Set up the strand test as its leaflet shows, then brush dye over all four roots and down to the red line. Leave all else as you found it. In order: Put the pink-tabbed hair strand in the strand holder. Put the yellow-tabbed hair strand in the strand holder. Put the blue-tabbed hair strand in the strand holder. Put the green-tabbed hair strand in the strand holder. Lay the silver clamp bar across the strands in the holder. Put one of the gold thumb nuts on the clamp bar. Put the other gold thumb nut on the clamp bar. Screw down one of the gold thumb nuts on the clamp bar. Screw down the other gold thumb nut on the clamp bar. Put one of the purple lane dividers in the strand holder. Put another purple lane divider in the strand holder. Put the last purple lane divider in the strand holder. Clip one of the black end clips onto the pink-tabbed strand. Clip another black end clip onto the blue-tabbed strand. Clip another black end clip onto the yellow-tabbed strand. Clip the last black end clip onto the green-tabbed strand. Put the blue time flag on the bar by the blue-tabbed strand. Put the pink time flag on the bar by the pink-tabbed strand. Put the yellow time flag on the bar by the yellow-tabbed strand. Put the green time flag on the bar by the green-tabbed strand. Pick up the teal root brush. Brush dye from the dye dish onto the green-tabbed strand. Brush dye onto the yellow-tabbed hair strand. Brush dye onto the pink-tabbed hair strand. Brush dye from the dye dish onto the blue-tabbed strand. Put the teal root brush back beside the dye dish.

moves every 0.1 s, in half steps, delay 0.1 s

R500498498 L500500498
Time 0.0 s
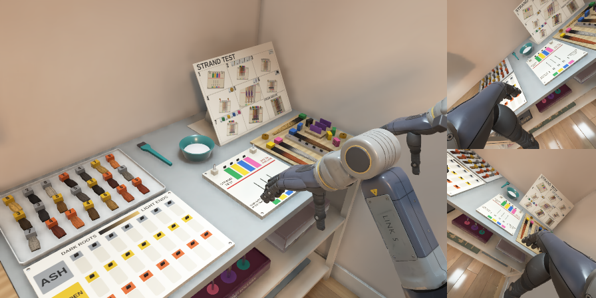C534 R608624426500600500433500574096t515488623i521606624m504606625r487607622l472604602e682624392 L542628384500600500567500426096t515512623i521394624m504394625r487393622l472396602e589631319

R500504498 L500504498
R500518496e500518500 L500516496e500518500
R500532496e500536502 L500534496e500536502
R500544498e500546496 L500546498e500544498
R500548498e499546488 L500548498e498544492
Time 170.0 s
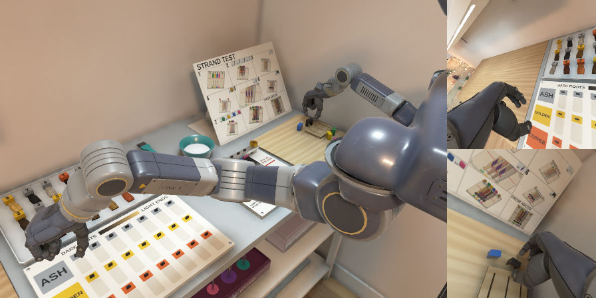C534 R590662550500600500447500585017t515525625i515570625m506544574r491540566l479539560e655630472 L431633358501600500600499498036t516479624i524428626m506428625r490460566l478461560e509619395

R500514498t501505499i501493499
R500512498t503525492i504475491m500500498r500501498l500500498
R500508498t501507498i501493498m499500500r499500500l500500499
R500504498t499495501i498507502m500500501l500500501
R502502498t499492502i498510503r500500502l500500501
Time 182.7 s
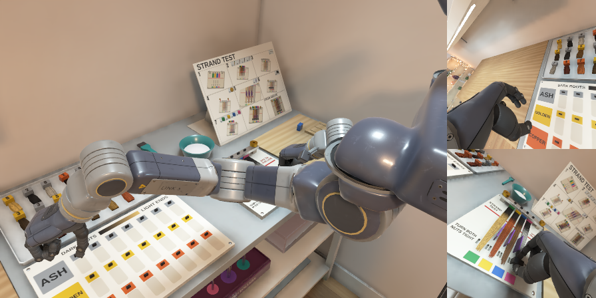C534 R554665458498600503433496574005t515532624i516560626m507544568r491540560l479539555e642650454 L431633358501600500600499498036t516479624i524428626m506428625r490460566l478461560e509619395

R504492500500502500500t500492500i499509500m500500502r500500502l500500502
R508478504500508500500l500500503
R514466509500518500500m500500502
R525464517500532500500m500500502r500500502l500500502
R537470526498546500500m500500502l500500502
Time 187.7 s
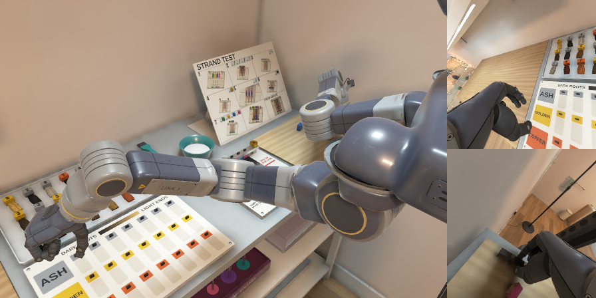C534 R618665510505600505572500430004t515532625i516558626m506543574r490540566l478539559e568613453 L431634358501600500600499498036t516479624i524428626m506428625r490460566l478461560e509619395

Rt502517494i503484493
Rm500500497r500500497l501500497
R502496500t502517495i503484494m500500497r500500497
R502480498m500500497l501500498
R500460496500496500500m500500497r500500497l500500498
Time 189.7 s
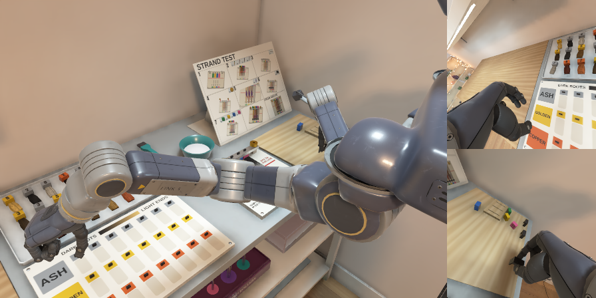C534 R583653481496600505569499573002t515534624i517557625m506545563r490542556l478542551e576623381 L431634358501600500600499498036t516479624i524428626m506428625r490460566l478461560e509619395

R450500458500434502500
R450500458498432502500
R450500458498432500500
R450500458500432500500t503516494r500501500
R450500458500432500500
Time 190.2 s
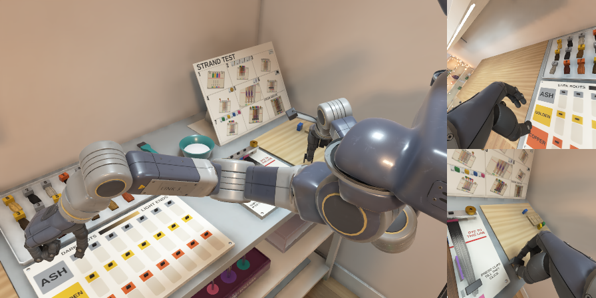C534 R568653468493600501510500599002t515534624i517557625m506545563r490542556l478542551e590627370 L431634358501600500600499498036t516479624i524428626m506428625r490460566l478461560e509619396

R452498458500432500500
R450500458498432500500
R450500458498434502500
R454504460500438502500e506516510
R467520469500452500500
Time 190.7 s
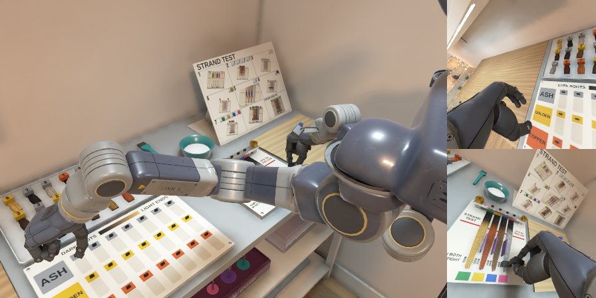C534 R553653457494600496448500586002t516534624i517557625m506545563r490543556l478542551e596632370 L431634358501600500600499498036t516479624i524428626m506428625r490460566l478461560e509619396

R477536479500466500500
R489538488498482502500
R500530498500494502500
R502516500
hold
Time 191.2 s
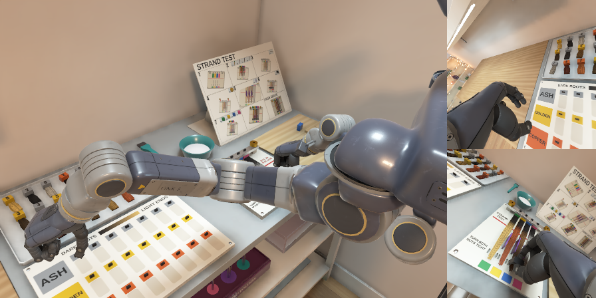C534 R549661453495600496430500572002t516534624i517557625m506545563r490543556l478542551e601637372 L431634358501600500600499498036t516479624i524428626m506428625r490460566l478461560e509619396

hold
hold
R502500502500504500500
R504500502500508502500
R502500502500508502500
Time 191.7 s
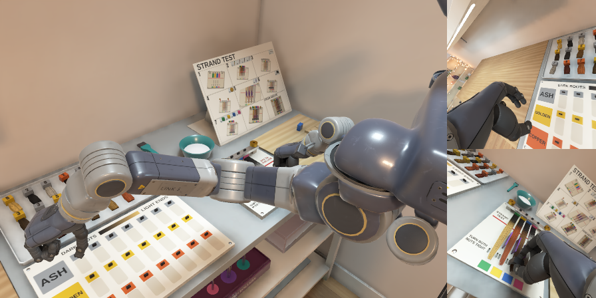C534 R549662453494600496433499574002t516534624i517557625m506545563r490543556l478542551e601636371 L431634358501600500600499498036t516479624i524428626m506428625r490460566l478461560e509619396

R502502502500508502500
R502506502
R504512502500502500500
R504512502
R502512500
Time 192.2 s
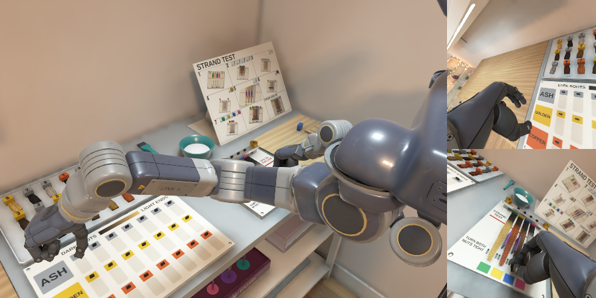C534 R549664453494600496436499576002t516534624i517557625m506545563r490543556l478542551e602636370 L431634358501600500600499498036t516479624i524428626m506428625r490460566l478461560e509619396

hold
hold
hold
Re488482491
Re469458475
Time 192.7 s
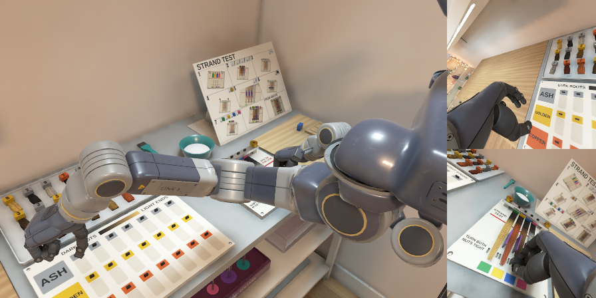C534 R549665453494600496436499576002t516534624i517557625m506545563r490543556l478542551e602635369 L431634358501600500600499498036t516479624i524428626m506428625r490460566l478461560e509619395

Re457442470
Re455434472
R504500500e455430478
Re457430484
Re457430490
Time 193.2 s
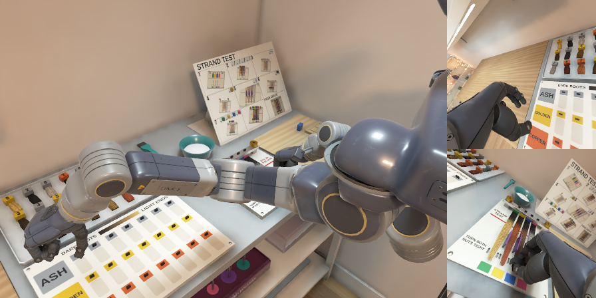C534 R549665453494600496436499576002t516534624i517557625m506545563r490543556l478542551e590617363 L431634358501600500600499498036t516479624i524428626m506428625r490460566l478461560e509619395

Re458430496
Rt503515495i502483493e460430502
Re462428506
Re464430510
Rt503512496i502487495e469436513
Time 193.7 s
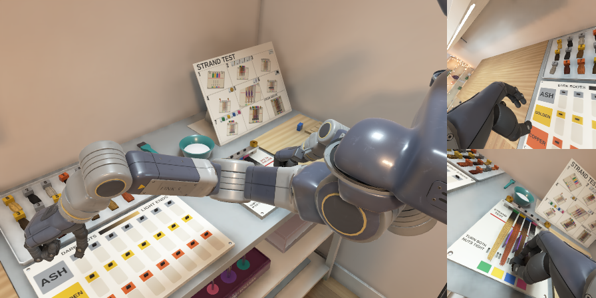C534 R549665453494600496435499576002t516534624i516557625m506545563r490543556l478542551e579597363 L431634358501600500600499498036t516479624i524428626m506428625r490460566l478461560e509619396

R502502500t501505499i501495499e480462511
R504506500t500499500i500501500e492490506
Rt500498500i500502500e498502502
Rt500497500i500503500
R502492500t500496500i499504500
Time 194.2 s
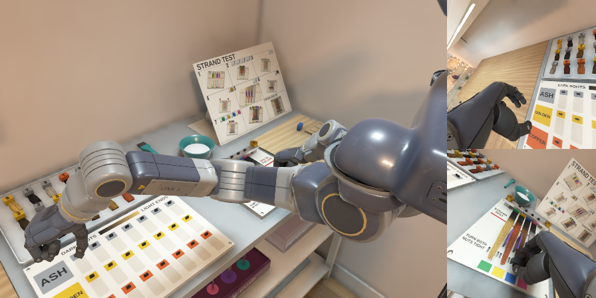C534 R549666453494600496435499576006t515531624i516560626m506545563r490543556l478542551e577593364 L431634358501600500600499498036t516479624i524428626m506428625r490460566l478461560e509619396

R502484500t500496500i499506500m500500502r500500503l500500502
R504482498t500498500m500499507r500500504l500499503
R508482492504500500500m500499505r501496505l501498506
R513488481508500502500m500499507r500498506l501499504
R519496475510500502500m500500505r500500504l500500503
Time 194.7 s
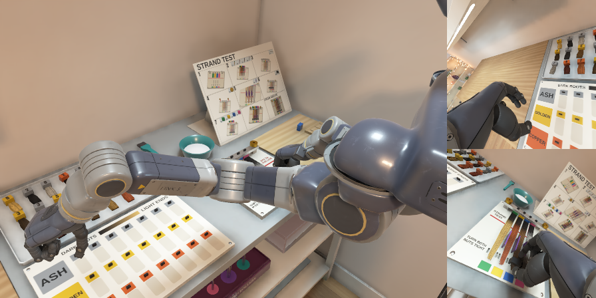C534 R550662451493600499436496576012t515528624i515566626m506544569r490540562l478540556e581590361 L430634358501600500600499498036t516479624i524428626m506428625r490460566l478461560e509619396

R517508483508500500500m500500505r500501503l500500502
R508520494r500500502
R502524500m500500502e498514502
R502528498r500499501l501500501e492506506
R504530498e492506504
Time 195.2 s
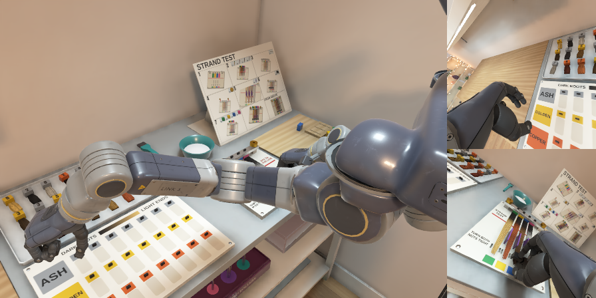C534 R551663450491600504436491577011t515528624i515565625m506543574r490541565l478540558e585592357 L431634358501600500600499498036t516479624i524428626m506428625r490460566l478461560e509619396

Re492510506
Ri499502501l500499501
Ri499503501
R506524496
R506514496i499504502
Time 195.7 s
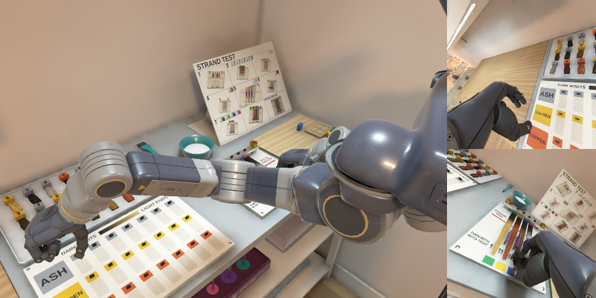C534 R551664450491599505436491577011t515528624i515564624m506543574r490540566l479539560e585592357 L431634358501600500600499498036t516479624i524428626m506428625r490460566l478461560e509619396

R504500496
R500494502496500494500
R494492508
R489494515500500494500i500499500
R485500519500500492500
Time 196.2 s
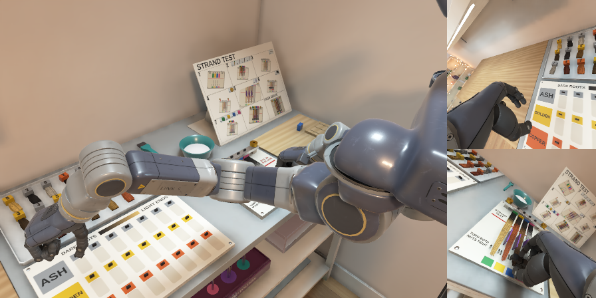C534 R550662451495600503436495576013t515528624i515568626m506543574r490540566l479539560e582587360 L431634358501600500600499498036t516479624i524428626m506428625r490460566l478461560e509619396

R491510512500500494500e481504517
R498518504i500499499
R502514500
hold
hold
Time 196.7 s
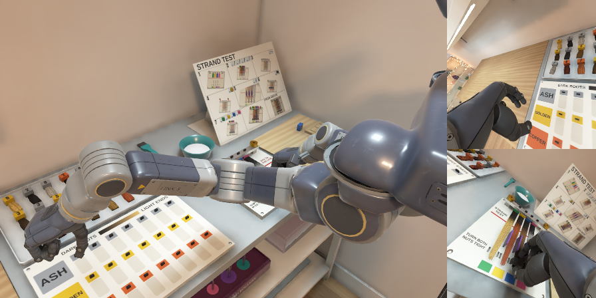C534 R548665453498600503436497576012t515528624i515566625m506543574r490540566l479539560e579590362 L431633358501600500600499498036t516479624i524428626m506428625r490460566l478461560e508619396

hold
R504502500t500504500i501496500
hold
Rt499504500i500496500
Rt500504500i500496500
Rt500504500i500496500
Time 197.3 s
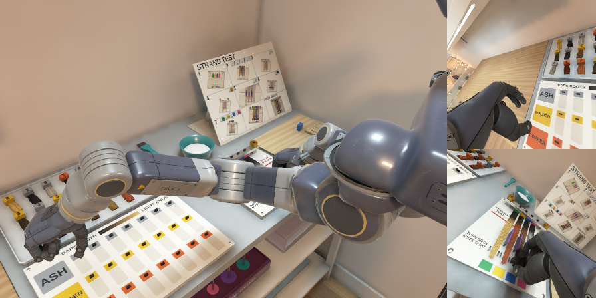C534 R549666453498600503436497576006t515532624i516562625m506543574r490540566l479539560e580590361 L431634358501600500600499498036t516479624i524428626m506428625r490460566l478461560e508619396

Rt500504500i500495500
R502498500t499500500i500499500
Rt500506498i501493498m500500499l500500499
R502496500t501512496i502487495m500500497r500500497l501500497
R502494500t502517494i503483493
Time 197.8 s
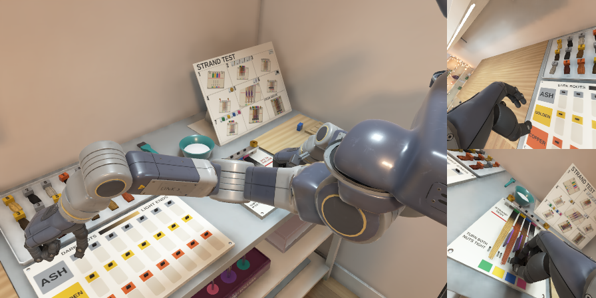C534 R548665453498600503436497576002t515534624i516560626m506544574r490540566l478539559e579590361 L431634358501600500600499498036t516479624i524428626m506428625r490460566l478461560e508619396

Rm500500497r500500497l501501497
Rt502517494i503484494m500500497r500500497l501501497
R504494500m500500497
Rm500500497r500500497l500500498
Rt502513496i502488496
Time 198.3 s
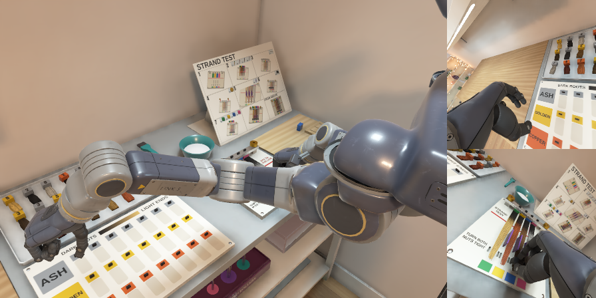C534 R549665453498600503436497576001t515535624i516559625m506544569r490540560l479540554e580590361 L431634358501600500600499498036t516479624i524428626m506428625r490460566l478461560e508619396

R502498500t500504499i500496499m500500501r500500501l500500501
R502500500t500499500i500501500
Rt500498500i500502500
Rt500497500i500503500
R502498500t500496500i499504500
R504492500t500492500i499508500m500500502r500500502l500500502
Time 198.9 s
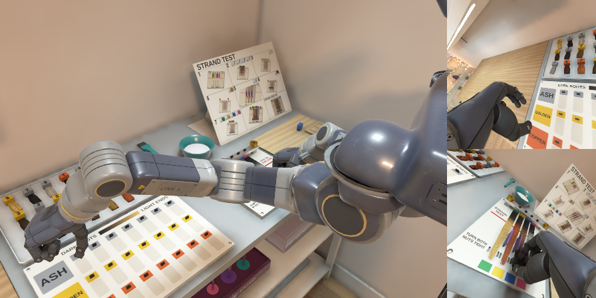C534 R548665453498600503436497576006t515532624i516562626m507544569r490540561l479540555e579590362 L431634358501600500600499498036t516479624i524428626m506428625r490460566l478461560e508619396

R510478506m500499503
R519466513498500500500t500495500m500499503r500501503
R539468528498498500500m500500502r500500502l500500502
R562476547i500501500m500501502r500500502
R581488562498496500500e443552569
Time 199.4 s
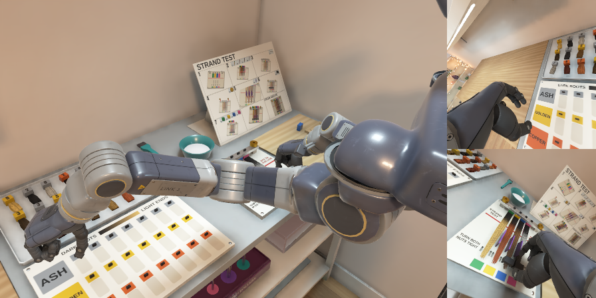C534 R555659458498600502435497576017t515524624i515569626m507543573r491540565l479540558e575591366 L431634358501600500600499498036t516479624i524428626m506428625r490460566l478461560e508619396

R593496572498496500500l500499501e430562599
R598500576500496498500e436572625
R598500576498496498500e445574649
R598500576498496500500e462568668
R598500576498496500500e484558677
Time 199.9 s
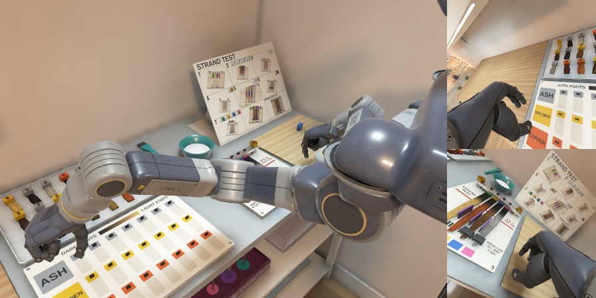C534 R580657478500600501432499574018t515524624i515570626m507544574r491540565l478539559e559610402 L430634358501600500600499498036t516479624i524428626m506428625r490460566l478461560e509619395

R600500576498496500500e506550676
R599500574e528540667
R593502568500498500500e543530644
R583504560500498500500e549520618
R560510543500498500500e540514578
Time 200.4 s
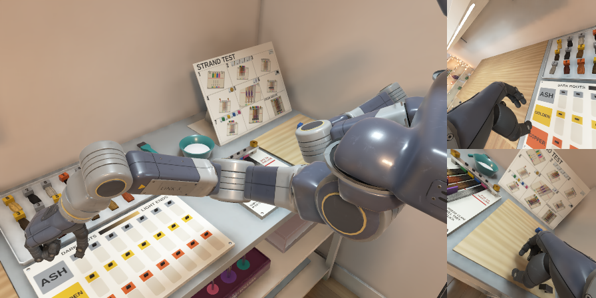C534 R606658498500600500429500571018t515524624i515570626m507544574r491540565l478539559e567620445 L431634358501600500600499498036t516479624i524428626m506428625r490460566l478461560e509619395

R537516526e526510541
R517510511
R506502502
hold
hold
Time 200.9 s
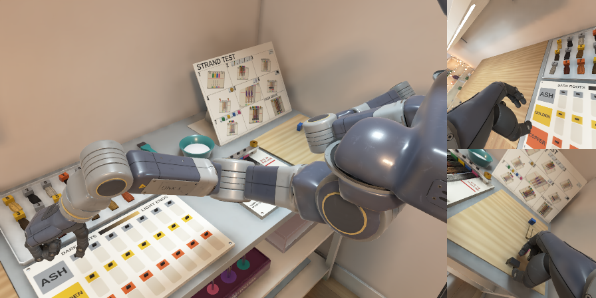C534 R613660503500600500429500570018t515524624i515570626m507544574r491540565l478539559e571622451 L431634358501600500600499498036t516479624i524428626m506428625r490460566l478461560e509619395

R498512500t500504500i499495500
R496524502500498498500t500505500
R498524500t500505500i500494500
R502516500500500500500t500505500i501494500
Rt500504500i501494500
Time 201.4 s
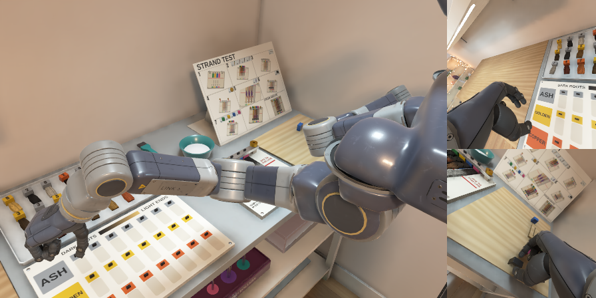C534 R612665504501600500428501570010t515529624i515564626m507544574r491540565l478539559e571623449 L431634358501600500600499498036t516479624i524428626m506428625r490460566l478461560e509619395

R502500498t500504500i501494500
Rt500504500i501494500
Rt500502500
Rt501506498i501493497m500500499
Rt501513496i502487495m500500497r499500498l501501498
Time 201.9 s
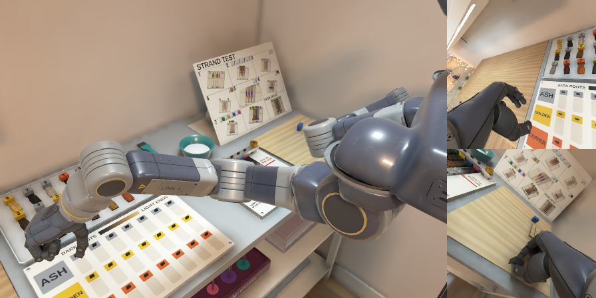C534 R612665504501600500429501570004t515532625i516558626m507544574r491540565l478539559e571623448 L431634358501600500600499498036t516479624i524428626m506428625r490460566l478461560e509619395

Rt502518494i503483493r500500497
R500496498m500500497l501501497
R492482490t502518494i502483493m500500497r500500497
R477466481m500500497r500500497l500500498
R456454464m500500497l500500498e464474454
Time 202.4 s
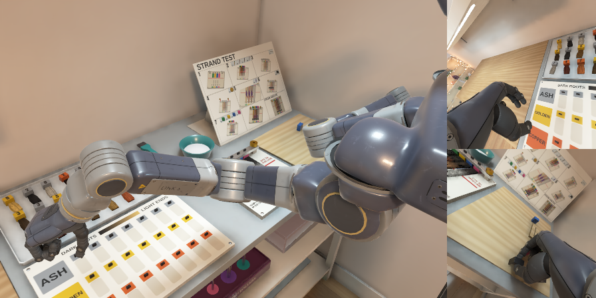C534 R610663502501600500429501570002t515534624i516557625m507544570r490540562l479540556e569622446 L431633358501600500600499498036t516479624i524428626m506428625r490460566l478461560e509619395

R436450447500502500500m500500497r500500497l500500498e452466422
R421466434e453470384
R413486428m500500497r500501497l500501498e465474355
R411496426e481470339
R413500426m500500497l500501498e500464334
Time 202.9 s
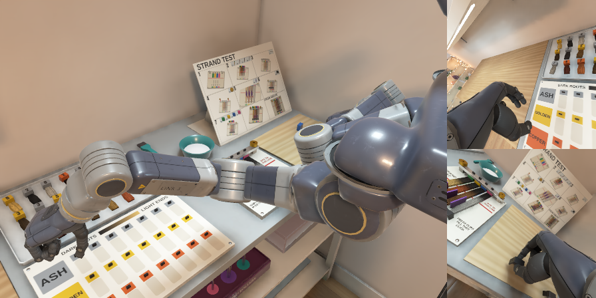C534 R590654486501600500429500571002t515534624i516557625m507544565r491541558l479540553e559614412 L431634358501600500600499498036t516479624i524428626m506428625r490460566l478461560e509619395

R413500426500502500500m500501498r499501499l500501498e525458335
R411500426e543452342
R409500426e558450359
R409500426t503518494r500502499e565446381
R411500428
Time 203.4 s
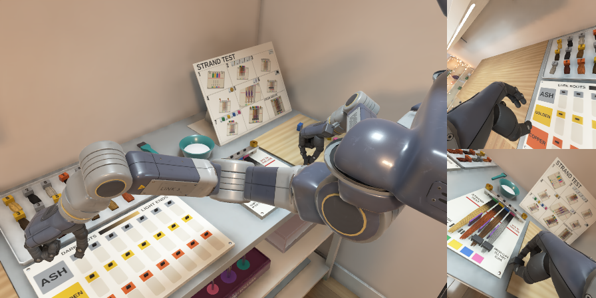C534 R564654465501600500430501572002t515534624i516557625m507545563r490542557l478542551e572600372 L430634358501600500600499498036t516479624i524428626m506428625r490460566l478461560e509619395

R415500430500502502500
R427500439
R442504453
R465516472e515486485
R485530487
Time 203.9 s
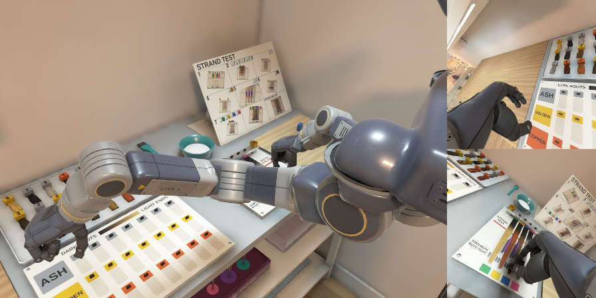C534 R544655449500600500431500572002t515534624i516557625m507545563r490543556l478542551e583591359 L431634358501600500600499498036t516479624i524428626m506428625r490460566l478461560e509619396

R498532494
R502524498
R504512500
hold
hold
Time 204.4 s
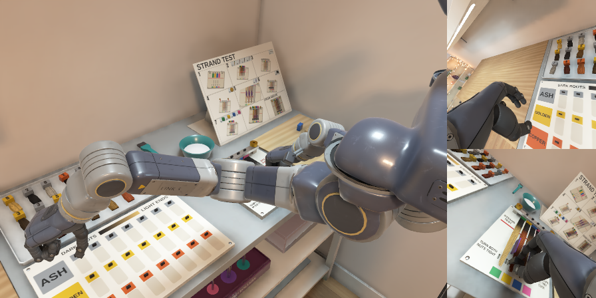C534 R543662448500600500431500572002t515534624i516557625m507545563r490543556l478542551e584595358 L431634358501600500600499498036t516479624i524428626m506428625r490460566l478461560e509619396

hold
R502502502504504502500
R502504502508506504500
R504506500
R504510500502500500500
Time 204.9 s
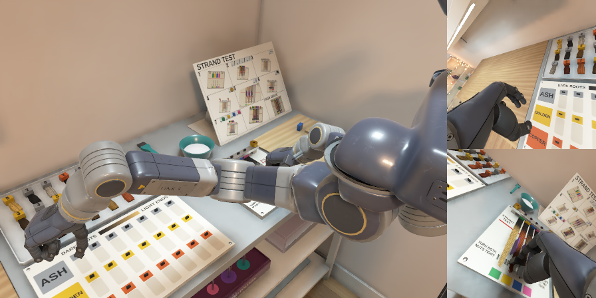C534 R543663448499600504433497574002t515534624i516557625m507545563r490543556l478542551e587596357 L431634358501600500600499498036t516479624i524428626m506428625r490460566l478461560e509619396

R502512500502500500500
R502512500
hold
hold
R502506500
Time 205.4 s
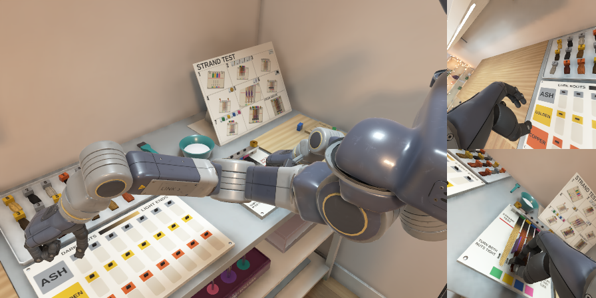C534 R543664448499600505433496574002t515533624i516557625m507545563r490543556l478542551e587598357 L431634358501600500600499498036t516479624i524428626m506428625r490460566l478461560e509619396

hold
hold
R502500500
R502492500
R502486500
R504484500
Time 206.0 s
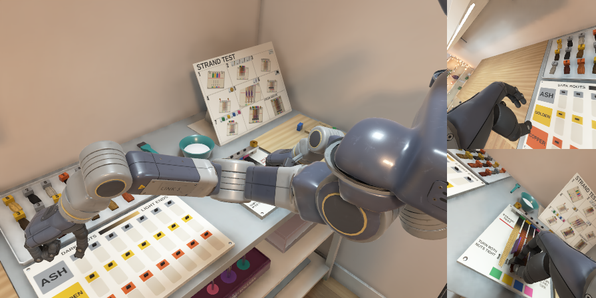C534 R543663448499600504433496574002t515533624i516557625m507545563r490543556l478542551e587596357 L430634358501600500600499498036t516479624i524428626m506428625r490460566l478461560e509619396

hold
R502496500t503518494i503484494
R502498500
hold
hold
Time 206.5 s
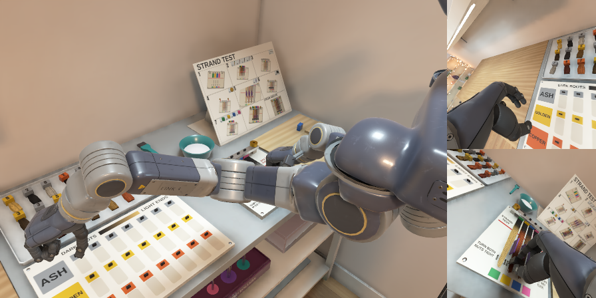C534 R543662448499600504433496574002t515534624i517557626m507545563r490543556l478542551e587596357 L431634358501600500600499498036t516479624i524428626m506428625r490460566l478461560e509619396

R504500500496500500500
R502502500492500498500
R502504502494500498500
R502508500
R504510500
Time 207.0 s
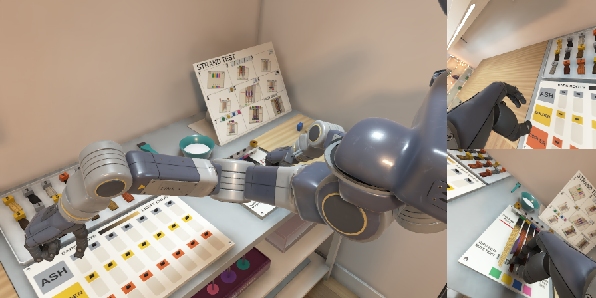C534 R543663448500600500433500574002t515534624i517557626m507545563r490543556l478542551e585595358 L430634358501600500600499498036t516479624i524428626m506428625r490460566l478461560e509619396

R504510500
R502508500
R502508500
hold
hold
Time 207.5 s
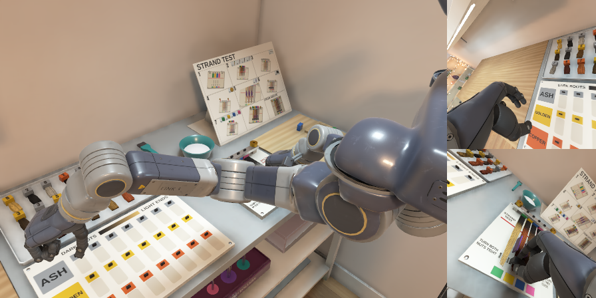C534 R543665448500600500433500574002t515534624i517557626m507545563r490543556l478542551e585597358 L431634358501600500600499498036t516479624i524428626m506428625r490460566l478461560e509619395

hold
R502502500t502509497i501492497
R502506500t500499500i500499500
Rt500498500i500501500
Rt500497500i500503500
R502492500t500497500i500504500
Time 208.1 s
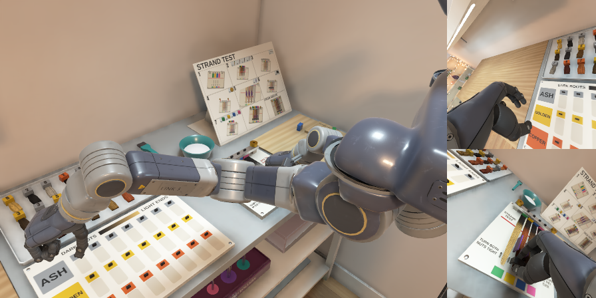C534 R543666448500600501433500574006t515531625i517558626m507545563r490543556l478542551e585598359 L431634358501600500600499498036t516479624i524428626m506428625r490460566l478461560e509619395

R504484500t500495500i499508500m500500502r500499502l500499501
R506480498500500502500t500497500i499506500m500498506r500500504l501497503
R510482492500500504500t500499500m500499504r500499505l501498505
R517488481502498510500m499499507r500497505e529500481
R523498477505498512500i499500500r500497504l500500502e539500474
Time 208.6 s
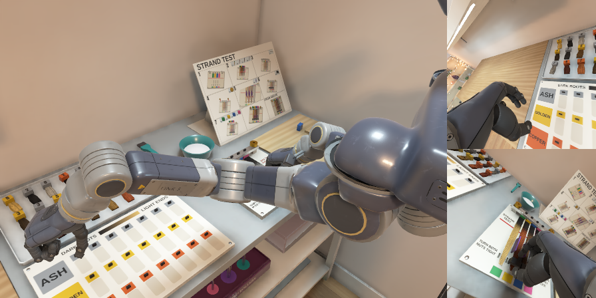C534 R544662447498600501433498574013t515527624i516566626m507544568r490542560l479539555e589596356 L430634358501600500600499498036t516479624i524428626m506428625r490460566l478461560e509619396

R517510485502500508500m500500505r500498503l500500502e523498483
R508520496r500500502e502502498
R502524500500500500500m500500502r500500502l500500502e498510502
R504528500
R506528498r500500502l500500502
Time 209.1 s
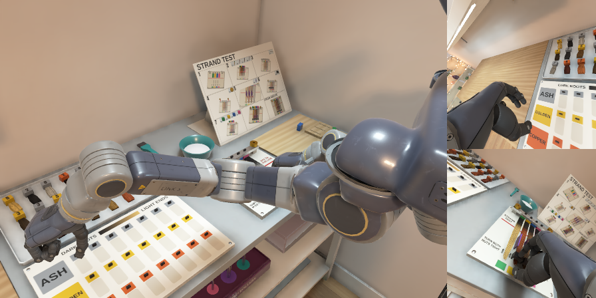C534 R546663444491599504433491574012t515528624i515565625m506543574r490540565l478539558e592597354 L431634358501600500600499498036t516479624i524428626m506428625r490460566l478461560e509619395

hold
hold
R506512498
R506498498
R500494502
